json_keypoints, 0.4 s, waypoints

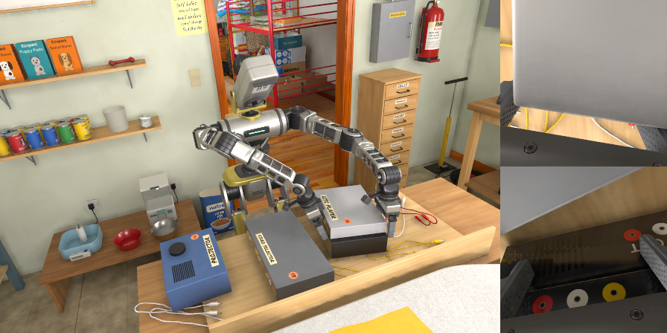R 510 90 81, 9 34 -94, -97 25 0, 110. L 610 298 90, 0 0 -100, -96 28 0, 99. Base. Camera 1415 -402 897, -85 23 -47, 31 95 -10
{"right": {"points": [499.6, 49.3, 193.7, 573.0, 73.6, 81.5, 447.5, 105.7, 81.1]}, "left": {"points": [609.7, 297.3, 210.1, 552.9, 314.7, 89.9, 667.5, 280.9, 90.3]}, "base": [0.0, 0.0, 0.000]}

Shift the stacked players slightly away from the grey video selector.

{"right": {"points": [495.1, 40.6, 201.1, 551.4, 70.7, 90.0, 465.6, 96.6, 89.7]}, "left": {"points": [611.8, 308.3, 215.8, 574.3, 320.1, 95.7, 650.3, 297.2, 96.0]}, "base": [0.1, 0.3, 0.001]}
